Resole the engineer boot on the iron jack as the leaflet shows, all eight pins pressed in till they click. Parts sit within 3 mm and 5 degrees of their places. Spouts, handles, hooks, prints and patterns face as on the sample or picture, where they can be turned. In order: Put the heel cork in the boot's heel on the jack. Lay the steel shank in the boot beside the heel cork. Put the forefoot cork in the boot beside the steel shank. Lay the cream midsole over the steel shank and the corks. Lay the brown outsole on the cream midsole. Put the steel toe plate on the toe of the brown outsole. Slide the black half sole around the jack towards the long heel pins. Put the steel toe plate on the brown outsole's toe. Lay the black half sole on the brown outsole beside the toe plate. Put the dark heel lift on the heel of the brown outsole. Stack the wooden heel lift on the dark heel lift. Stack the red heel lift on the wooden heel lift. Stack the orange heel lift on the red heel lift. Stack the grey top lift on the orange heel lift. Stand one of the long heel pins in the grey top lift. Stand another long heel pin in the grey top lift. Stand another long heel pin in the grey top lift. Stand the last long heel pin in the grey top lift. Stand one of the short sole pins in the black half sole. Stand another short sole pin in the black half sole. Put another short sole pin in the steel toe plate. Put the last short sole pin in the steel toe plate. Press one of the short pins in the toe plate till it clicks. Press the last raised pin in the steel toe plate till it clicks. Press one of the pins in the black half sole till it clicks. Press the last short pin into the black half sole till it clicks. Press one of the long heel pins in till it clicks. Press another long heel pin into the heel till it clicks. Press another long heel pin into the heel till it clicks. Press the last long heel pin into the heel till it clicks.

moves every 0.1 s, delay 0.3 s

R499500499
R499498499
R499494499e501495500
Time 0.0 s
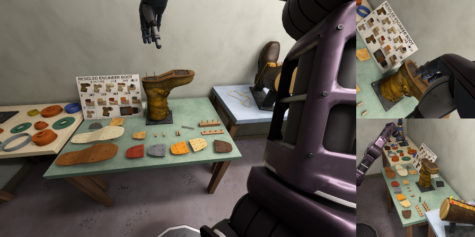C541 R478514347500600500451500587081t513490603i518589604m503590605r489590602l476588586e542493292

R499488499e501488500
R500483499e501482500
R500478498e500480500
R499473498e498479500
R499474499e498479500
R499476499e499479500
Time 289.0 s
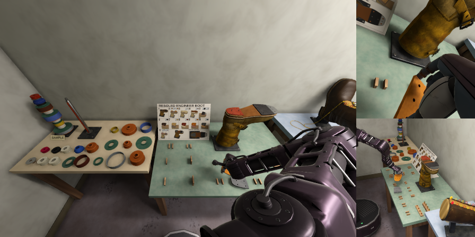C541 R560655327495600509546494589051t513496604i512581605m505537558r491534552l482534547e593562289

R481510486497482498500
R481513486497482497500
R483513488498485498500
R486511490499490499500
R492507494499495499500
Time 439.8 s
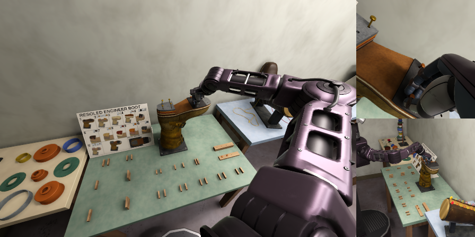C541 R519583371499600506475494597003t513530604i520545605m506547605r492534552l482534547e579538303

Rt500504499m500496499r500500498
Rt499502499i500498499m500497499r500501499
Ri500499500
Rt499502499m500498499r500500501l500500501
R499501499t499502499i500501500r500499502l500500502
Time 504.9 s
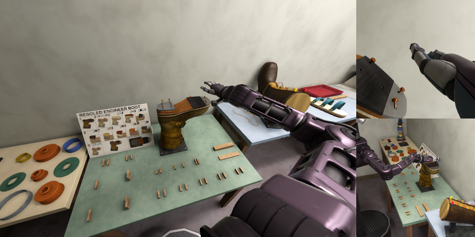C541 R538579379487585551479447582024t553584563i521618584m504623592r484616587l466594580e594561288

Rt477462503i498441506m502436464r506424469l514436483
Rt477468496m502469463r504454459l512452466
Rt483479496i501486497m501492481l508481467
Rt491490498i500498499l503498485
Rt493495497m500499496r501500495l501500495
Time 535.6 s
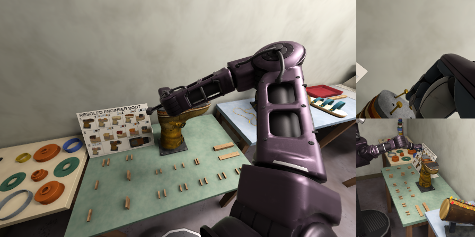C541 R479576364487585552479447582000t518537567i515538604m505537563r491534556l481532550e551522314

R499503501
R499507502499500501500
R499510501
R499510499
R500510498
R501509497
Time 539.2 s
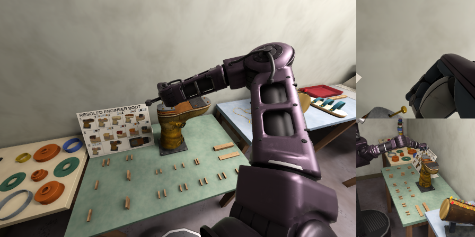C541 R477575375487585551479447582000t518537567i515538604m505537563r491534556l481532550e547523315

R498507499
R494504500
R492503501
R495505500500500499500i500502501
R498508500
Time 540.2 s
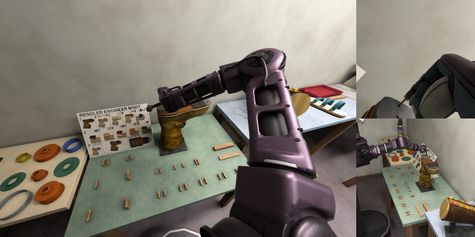C541 R476580375487585552479447582000t518537567i515540605m505537563r491534556l481532550e546526317

R500501499i500499500
Ri500498499
R500503499i500497499
R499506499i500498499
R499510499i500497499
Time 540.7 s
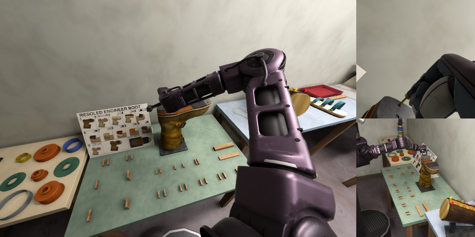C541 R476580374487585552479447582000t518537567i514543605m505537563r491534556l481532550e546526317

R499512500i501495499
R500514501i501493498
R500517502
R500514502i501494498
hold
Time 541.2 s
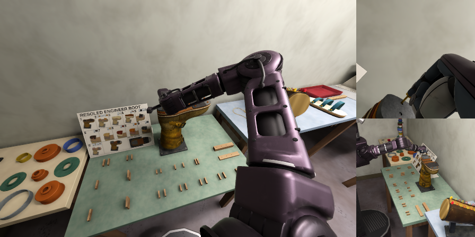C541 R476582375487584553479446581000t518537567i514546606m505537563r491534556l481532550e546527319

R500506500
hold
hold
R500495500
R500484499
R504469496
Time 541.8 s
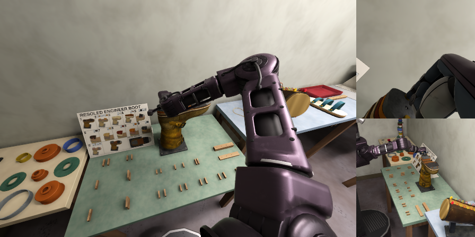C541 R476585375487584552479446581000t518537567i514541605m505537563r491534556l481532550e545529319

R510458491i500501500
R519456484501500500500
R525460480
R527465479
R524469481i500501500
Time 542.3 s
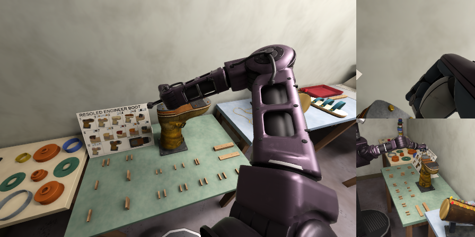C541 R478574373487585552479447582000t518537567i515537604m505537563r491534556l481532550e550523314

R518476485501500500500
R512483490
R506492495
R501497498
hold
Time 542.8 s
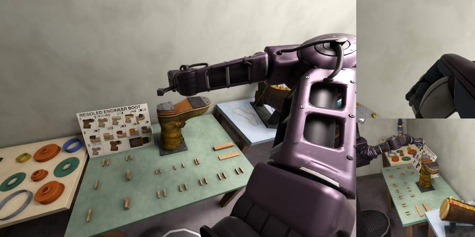C541 R491557364487584553479446581000t518537567i515537604m505537563r491534556l481532550e566518304

hold
hold
R500500499t500500502i499503501
Rt499500512i499516504m500501509r500499504l500500501
Rt497486531i499530505m499508527r500501521l501498512
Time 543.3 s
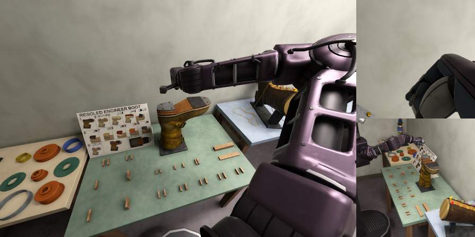C541 R492554363487584553479445581000t518537567i515537604m505537563r491534556l481532550e568518303

Rt496463535i501540502m498532540r498523542l499509532
Rt496454523i503536498m498550532r498546541l496537539
Rt498466507i504524496m499545515r498554524l494555524
Rt499482499i503514497m500523502r500532507l497543506
Rm500510500r500515499l499522495
Ri500505498m500504500r500507499l500509496
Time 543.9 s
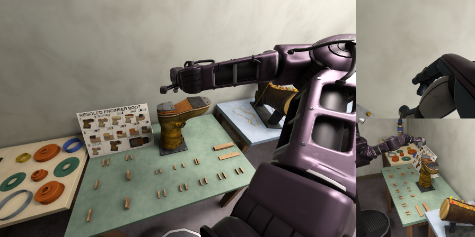C541 R492555363487584553479445581049t514507605i515576608m503563603r490552597l480540582e568518303

hold
hold
Rl500501499
hold
hold
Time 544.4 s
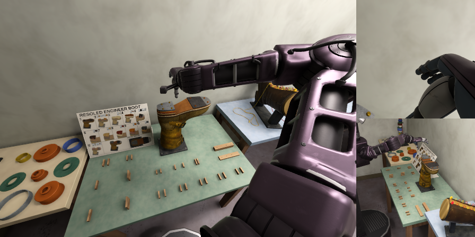C541 R492555363487584553479445581081t513490603i518589604m503590605r489590603l476587586e568518303

hold
hold
hold
hold
hold
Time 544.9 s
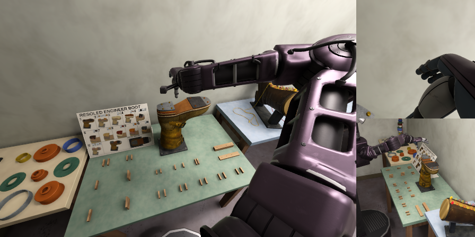C541 R492555363487584553479445581081t513490603i518589604m503590605r489590602l477585587e568518303

hold
hold
hold
hold
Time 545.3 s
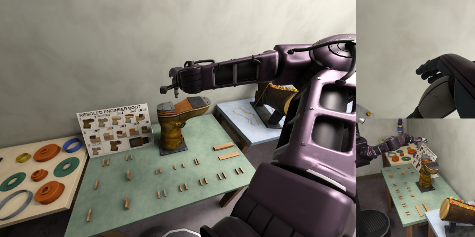C541 R492555363487584553479445581081t513490603i518589604m503590605r489590602l477585587e568518303

hold
hold
hold
hold
hold
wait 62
done
